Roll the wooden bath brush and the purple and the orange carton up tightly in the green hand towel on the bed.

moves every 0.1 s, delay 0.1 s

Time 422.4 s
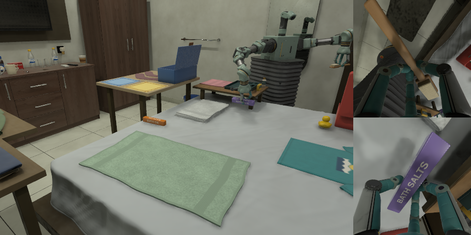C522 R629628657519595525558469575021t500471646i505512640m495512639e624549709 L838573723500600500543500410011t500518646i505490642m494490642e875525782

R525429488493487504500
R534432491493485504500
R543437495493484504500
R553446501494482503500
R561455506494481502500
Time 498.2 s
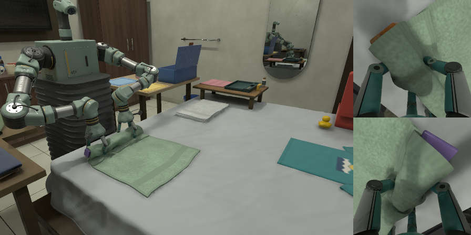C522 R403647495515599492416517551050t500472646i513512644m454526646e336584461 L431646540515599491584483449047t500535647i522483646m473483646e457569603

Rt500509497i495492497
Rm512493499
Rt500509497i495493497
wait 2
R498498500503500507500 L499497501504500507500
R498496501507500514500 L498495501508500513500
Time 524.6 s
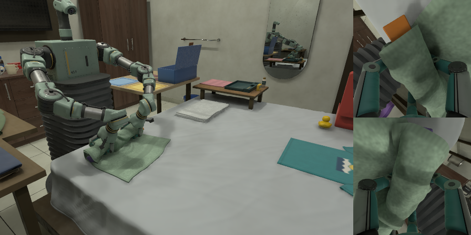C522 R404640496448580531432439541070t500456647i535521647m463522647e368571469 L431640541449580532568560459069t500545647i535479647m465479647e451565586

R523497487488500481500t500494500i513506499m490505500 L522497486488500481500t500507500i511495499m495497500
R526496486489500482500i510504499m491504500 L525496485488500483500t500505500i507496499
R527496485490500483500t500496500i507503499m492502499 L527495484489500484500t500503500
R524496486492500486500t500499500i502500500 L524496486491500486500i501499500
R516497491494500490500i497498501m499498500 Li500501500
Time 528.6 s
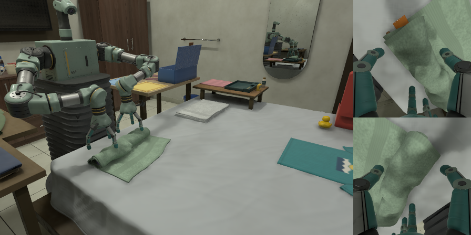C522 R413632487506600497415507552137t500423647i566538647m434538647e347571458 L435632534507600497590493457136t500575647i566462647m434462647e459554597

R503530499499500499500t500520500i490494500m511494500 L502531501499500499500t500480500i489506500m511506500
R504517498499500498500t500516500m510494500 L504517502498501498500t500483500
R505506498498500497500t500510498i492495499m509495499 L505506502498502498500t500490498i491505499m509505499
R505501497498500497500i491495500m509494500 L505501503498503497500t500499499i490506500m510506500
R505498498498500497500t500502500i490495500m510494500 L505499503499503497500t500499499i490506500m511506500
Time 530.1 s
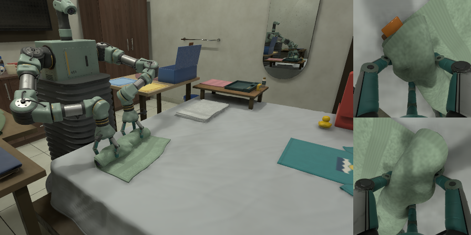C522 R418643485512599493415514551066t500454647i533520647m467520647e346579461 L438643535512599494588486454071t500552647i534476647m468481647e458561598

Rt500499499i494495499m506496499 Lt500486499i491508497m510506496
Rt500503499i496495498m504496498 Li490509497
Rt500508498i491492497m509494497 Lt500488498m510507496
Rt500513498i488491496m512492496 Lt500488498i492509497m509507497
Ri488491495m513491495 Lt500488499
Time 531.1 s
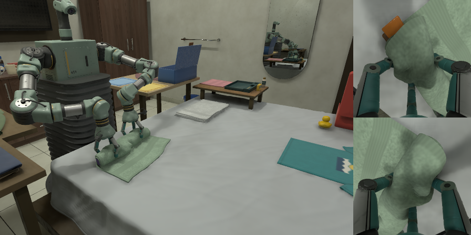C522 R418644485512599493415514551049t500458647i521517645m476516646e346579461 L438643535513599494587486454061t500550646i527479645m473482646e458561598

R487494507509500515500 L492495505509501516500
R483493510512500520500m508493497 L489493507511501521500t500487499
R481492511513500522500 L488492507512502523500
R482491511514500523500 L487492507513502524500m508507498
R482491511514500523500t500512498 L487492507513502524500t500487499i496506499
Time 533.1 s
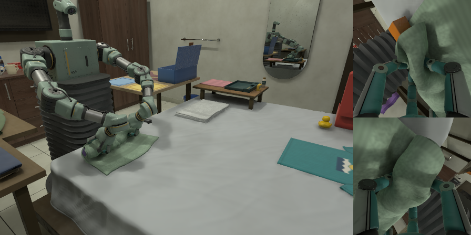C522 R399638496437567539443426535046t500457647i519516645m479515645e371571472 L426637541437567539558574466026t500531645i515490644m489493643e447566579

Rt500524493i484485490m519486489 L499499502t500482494i482511490m517510490
Rt500536486i471478479m531479478 L500500501t500471486i471518477m528517477
Rt500540483i469477475m533477474 L500501501t500469483i469519473m530518472
Rt500540483i474478477m529478476 L500501501t500471484m530517473
R501499500497500496500t500535487i481482484m522482483 L504501499497500496500
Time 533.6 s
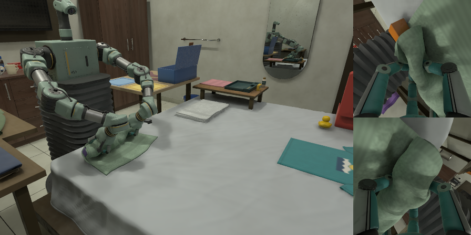C522 R399638496437567539443426535036t500459646i510514641m486514642e371571472 L426637540437567539557574466012t500523644i510495642m493497641e446566579

R505499498494500490500t500522495i498491497m506491496 L509501496494500490500i471517475
R509499495490500484500t500502500i522505505m481505504 L514501493490500485500i470517475
R512499493488500480500i522505505m481505504 L517501491489500481500
R516500491487500479500t500498500i529507504m474507503 L520502490487500480500
R519501489487500478500t500489500i531511500m471510500 L522502488487500478500t500472484i470517474
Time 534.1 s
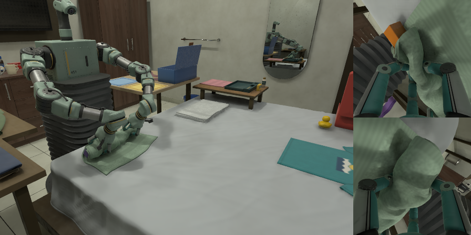C522 R401639495445577533434436540053t500458647i524518646m475518646e367570468 L429638539444576534565565461011t500522644i510495642m494498641e449564582

R523500487488500479500t500487500i526511498m474510498 L523504487486500478500
R526498485489500481500i515507498m480508498 L524506487486500477500m530516473
R528497484490500483500t500498500m488505498 L524508487486500477500t500471483i469517474
R529496484491500484500t500506500i494498501m503498501 L524509487486500477500t500471482
R523496488493500488500t500520498i474486499m526485498 L520508489488500481500
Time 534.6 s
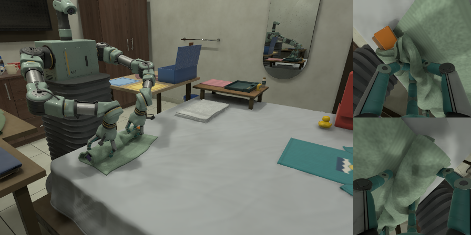C522 R410639489467592520421462548102t500446647i555530645m448530645e362571465 L437640534467592521579540453010t500523645i510496641m494499641e453560587

R515498492495500492500t500501500i493497501m506497501 Lt500470481
Rt500495500i496497501m502499501
Ri502499501m494503501 Li469515476m530515475
Ri502497501m496501500
R500501500m497500500
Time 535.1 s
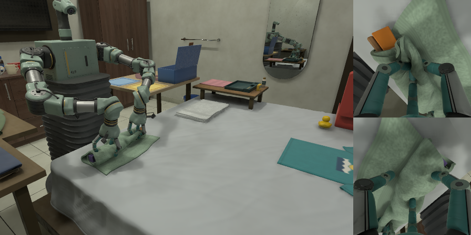C522 R416638486478597513417474550087t500449647i544529646m456526647e362571465 L442641531480597513583524450010t500523646i510497640m494499640e455558589

Ri502495500
Ri502494500m498499500
R502502499499500498500 L507503498t500475485i474512483m524511482
R505502496498500496500i502494500 L510500498497500497500t500485493i489504496m508502496
R511500493497500494500i502493501 L513498498497500496500t500505499i512491505m484488505
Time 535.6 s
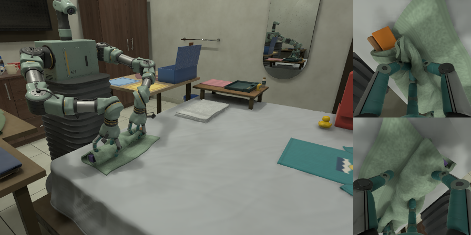C522 R417638486478597513417475550089t500449647i545529646m454527647e362570465 L442641531480597513583524450010t500523646i510496641m494499640e455558589

R517497489495500492500m499498500 L514497499496499495500t500509500i517489506m479486506
R523496486495500490500i501492501 L512497501497499495500i520491505m476488505
R527496483494500489500t500497500i502493500m498497500 L508496503497500495500t500516500i526488503m471486503
R528496483494499490500t500493500i504498500m495499500 L506493504497500495500t500520500i532484500m466483500
R528495483494500490500t500494500i504501500m494500500 L504490504497500495500t500523500i538480496m461479496
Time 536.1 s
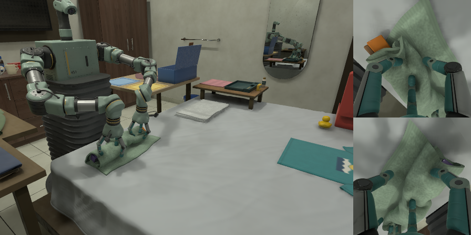C522 R425637481488599508415486551091t500447647i548522647m453528646e362570465 L447640530485598510584518449056t500537646i530482646m469482646e456557590

R523483486494500491500i503504500 L502477504496500494500t500517500i534482494m464481494
R516467491495500491500i500505500 L498462503495500493500i524487494m474486493
R496459502495500492500i499505500m500501500 L491454505494500490500i499500501m486493496
R473462516495500492500m502501500 L482458507493500488500i487507504m500501501
R452470528494500492500 L473468510492500486500i484508505m514508505
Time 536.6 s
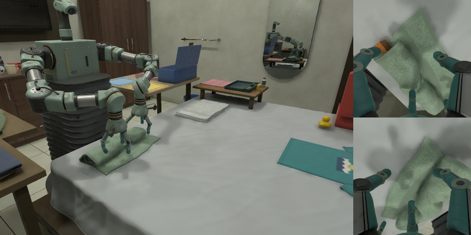C522 R431629477500600501414499552100t500442647i550528647m448528646e363567464 L447630531494600504585507448126t500558646i564464643m429460640e459550595

R440478535495500491500 L468476511492500486500m519510506
R448485531496500493500 L473483509493500489500m516508504
R465491521 L482490506i497501500
hold
L498498502499500499500
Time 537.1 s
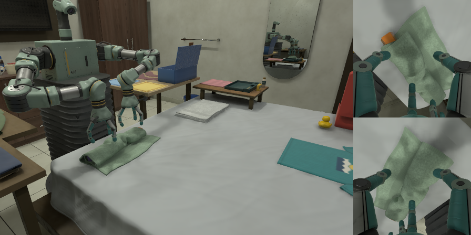C522 R414622487509599495415511551100t500442647i550529647m449529646e348564456 L438622534509599495585490449102t500558646i551470646m448470646e461543598

hold
hold
L512500519501500501500t500502500i502499500m498499500
R499499501 L524503537501500502500t500511500i510495500m491495500
L537505553502500504500t500515500i517491500m484491500
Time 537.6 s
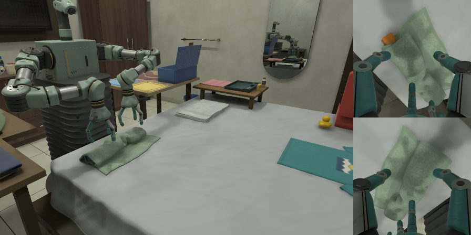C522 R414622487509599495415510551100t500442647i550529647m449529646e348563455 L439622536509599495585490449103t500559646i551470646m448470646e461543599

L542506561502500504500t500521500i518490500m482490500
L543506563503500505500t500515500
L543506563503500504500t500509500
L542510561503500504500
L539516557503500504500t500499500
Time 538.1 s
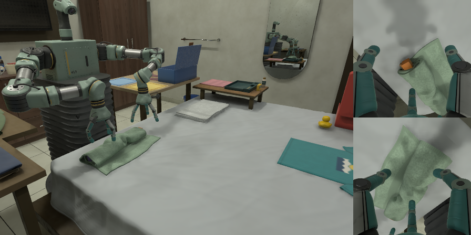C522 R414622487509599495415510551100t500442647i550529647m449529646e348563455 L455625558503600498586496448142t500583647i571459646m429459646e466543622

L530526545t500499500
L521535533
L512542520
L506544513
L502534507
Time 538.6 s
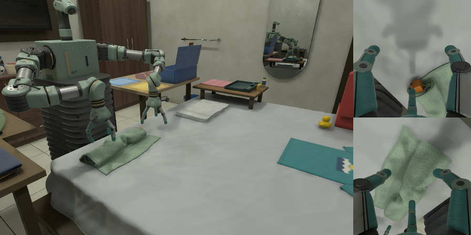C522 R414622487509599495415510551100t500442647i550529647m449529646e347564455 L465636572500600500586500448142t500582647i571459646m429459646e466547637

hold
hold
hold
hold
hold
hold
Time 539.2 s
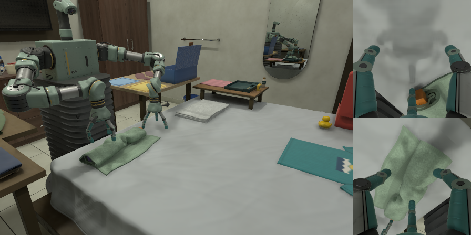C522 R414622487509599495415510551100t500442647i550529647m449529646e348563455 L465643574500600500586500448142t500582647i571459646m429459646e465553637

hold
L499498499
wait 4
L494503497
L488507493
L485508489
L485506487
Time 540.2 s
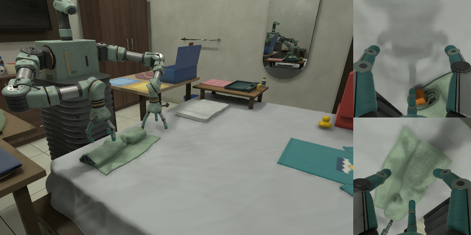C522 R414622487509599495415510551100t500442647i550529647m449529646e348563455 L464644573500600500586500449142t500582647i571459646m429459646e465553636

L488503486
L489501486
L490499486
L490499485
L490499485
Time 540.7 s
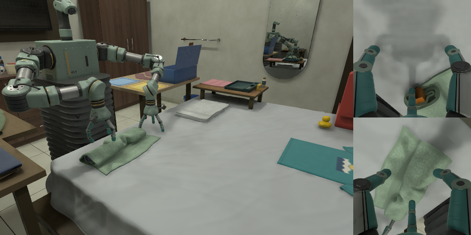C522 R414622487509599495415510551100t500442647i550529647m449529646e348564455 L460646568500600500586500448142t500582647i571459646m431459647e465556631

L491498487m497499499
L498494498
L505487509m495499498
L508470513
L505454509
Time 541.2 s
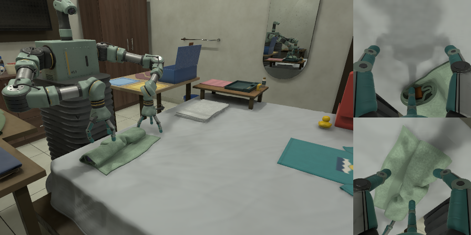C522 R414622487509599495415510551100t500442647i550529647m449529646e348564455 L458645564500600500586500448142t500582647i571459646m430459647e465556628

L494445497499500499500m501500500
L482445483
L469458469498500497500
L458472458498500497500
L451483451498500496500
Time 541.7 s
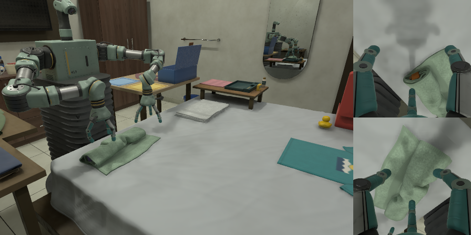C522 R414622487509599495415510551100t500442647i550529647m449529646e347563455 L456628563502600499586498448142t500582647i571459646m429459646e466545629

L447489447497500495500e492499435
L446491446497500495500
L448492449497500495500
R499498501 L461494463
L476495478
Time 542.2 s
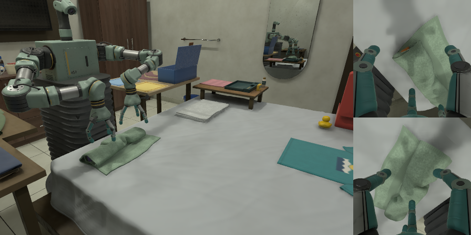C522 R414622487509599495415510551100t500442647i550529647m449529646e348564455 L437623543508600496585491449142t500582647i571459646m429459646e463544606

hold
hold
hold
hold
R490508513500499501500t500495500i504502500m497502500 L495509500500499501500
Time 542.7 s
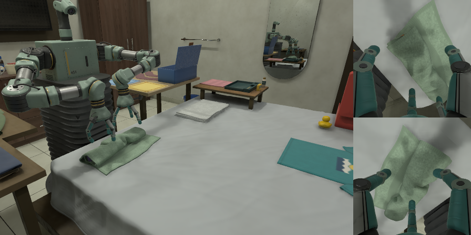C522 R414622487509599495415510551100t500442647i550529647m449529646e348564455 L432622538509599495585490449142t500582647i571459646m429459646e461544598

R481518525501498502500t500487500i511507500m490506500e497517505 L490518499501498502500
R473528536501497502500t500479500i518510500m483510500 L487528499501497502500
R472533537502497502500i517510500m483510500 L487532498501497502500
R478537529t500491500i511506499 L490537499
R487541518t500495500 L494541499500499501500
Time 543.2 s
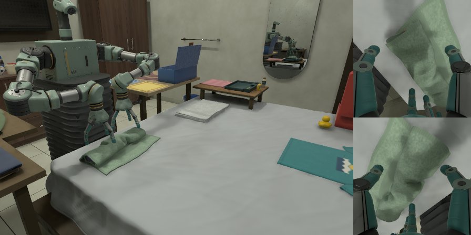C522 R408629495507600496413508549138t500423647i567539647m434538647e346569457 L429629537507600496587492451142t500582647i571459646m429459646e460550596

R494543508500499501500 L498544499
R499542503t500504500i496498500m504498500 L501543500t500496500i496502500m504503500
R502531500498501498500t500513500i489494500m511494500 L503532500498501498500t500488500i489506500m511507500
R504517499497502495500m510494500 L505518501497502495500t500488500m511506500
R505505498496503492500t500509500i490495500m510494500 L506505501496503493500t500490500i490506500m510506500
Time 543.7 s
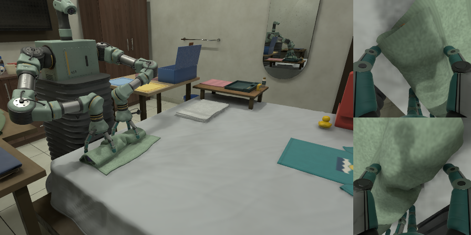C522 R405644499506600497413507549137t500424647i566538647m434538647e344579461 L428644536507600497587493451137t500577647i566462647m434462647e457561595

R505499499496503492500t500507500i490494500m510494500 L505500502495503492500t500493500i490506500m510506500
R503498499497502494500t500507500i490494500m510494500 L504498501t500494500i489507500m511506500
Rt500507500i490494500m510494500 Lt500494499i489507500m511506500
R501499500499501498500t500507500i490494500m510494500 Lt500493499i489507500m511507500
Rt500508500i490494500m510494500 Lt500493500i489507501m511507501
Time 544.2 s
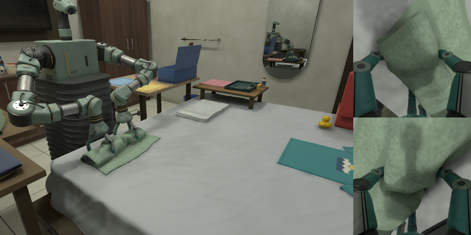C522 R407646498514599492415516551107t500435647i551529647m447531647e342581461 L429646536514599492585484449108t500564647i553469646m448469646e457561596

Rt500509500i490494500m510493500 Lt500492500i489507500m511507500
Rt500510500i490494500m510493500 L500499501t500492500i489507500m510507500
Rt500510500i490494500m510493500 L500499501500500499500t500491500i490506500m510507500
Rt500499500i489494500m499499500 Lt500491500i490506500m510507500
Ri489494500 Lt500490500i490506500m510507499
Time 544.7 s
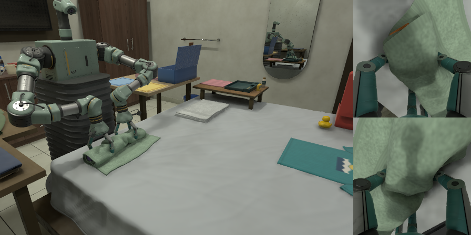C522 R407646498515598492416517551086t500443647i537521647m455527647e342582461 L430646536515599491584483449083t500555646i541477646m459476647e457561596

Rt500501500m500499500 Lt500501500i490506500m499500499
Rt500508500i497498499m507495500 Li490506500
Rt500513500i494497497m512492499 Lt500498500i499501499m502503499
Rt500514499i492495496m515490498 Lt500492500i496503498m508506499
Rt500513499i492495497m514490498 Lt500488500i492505497m513509498
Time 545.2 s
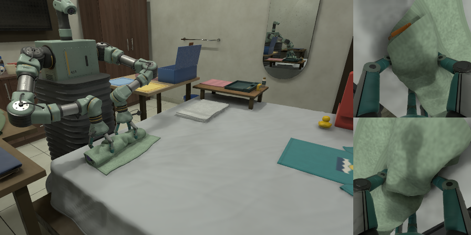C522 R407646498515598492416517551078t500444647i529516646m455527647e342582461 L430646536515598492584483449077t500555646i533480647m460476646e457561596

Ri493496498m513490498 Lt500488499i490507497m514509497
Rt500512499m513489498 Lt500489499
Ri495497498m514489498 Lt500488499i492507498m511509498
Li492507498
R499498500500500501500 L500499501500500501500t500488499m509509498
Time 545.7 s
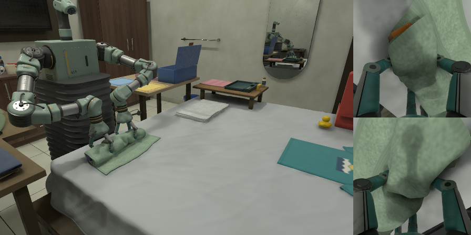C522 R407646498515598492416517551070t500447646i523513644m458528646e342582461 L430646536515598491584482449066t500551646i528481645m468478646e457561595

R497496501503500506500i495497499 L499497502503500506500
R495493501507500513500 L497494503507500512500t500487499i493507498m509509498
R494491502510500518500 L496492503511500518500
R494489503512500521500t500512499m513489498 L495490503513500521500
R494489503513500522500m513489498 L495490503513500523500i494507498
R494488503514500523500t500513499 L495489503513499523500
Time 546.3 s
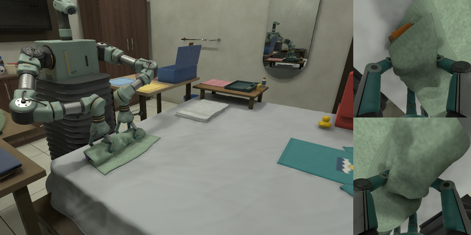C522 R405644499501600499414501552068t500447646i521513644m460527646e346578461 L429644537501600500585499448064t500551646i526482645m469478646e457561596

R495488503514500523500 L495489504513499524500
R496488503514500523500i497497499 L495489503514499524500t500486499i495507498m508509497
R497489503514500523500t500513499i496496498m510490498 L496490503514500523500i495507498
R497490502515500523500 L497491502514500523500t500487499i495507498m508507498
R498491502515501523500t500513499m510491498 L498492502513500523500t500487498i495506498m508508498
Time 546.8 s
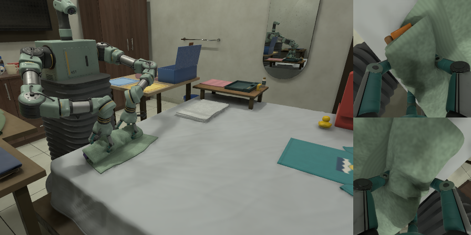C522 R403640500472595516419468549063t500449646i519513644m464524646e356572462 L426641538472594518581533452058t500548647i524483645m472481646e456561593

R499491502514501523500t500513499 L499492502513500523500
R499492501514501523500 L499492502513500523500i495506498
R500492501513500522500 L499493501513500522500
R500494501510500517500m509490498 L499494501510499517500i495506498m508508497
Ri497495499 L499495500t500487498
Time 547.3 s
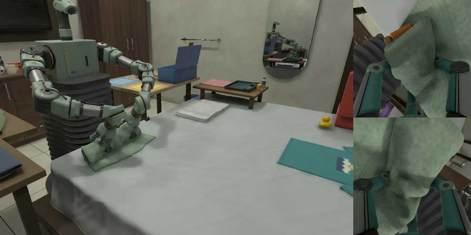C522 R402637501446578533434437540061t500450646i519513644m465525646e367570468 L425638539446578533566563460056t500547646i522484645m473481646e451563584

R499497501t500513499
Li496506498
Ri496496498m509490498
hold
Rt500514499i496495498
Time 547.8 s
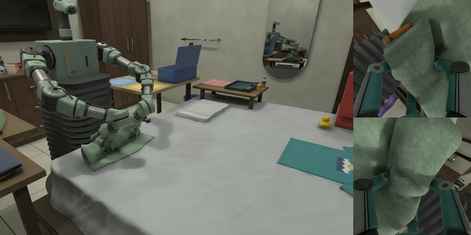C522 R402636501440571536439429536060t500450646i518513644m466524646e371569471 L425637539439571536561571464054t500547646i521485645m474481646e448564580

R501498500497500496500t500522497i487490493m519484494 L502499500498500496500t500488499i498504499m505507498
R503498498494500490500t500530493i479486486m528479488 L506499498494500490500t500491500i506500501m498503500
R508498495491500485500t500526495i485489491m523482492 L511498495491500484500t500498500i516493502m489498501
R512498492489500482500t500517498i505498500m507490498 L515498493488500481500t500495500i514495502m491499501
R517497490488501480500t500497500i529510505m480507504 L518498490488500480500t500505500i520491501m485494501
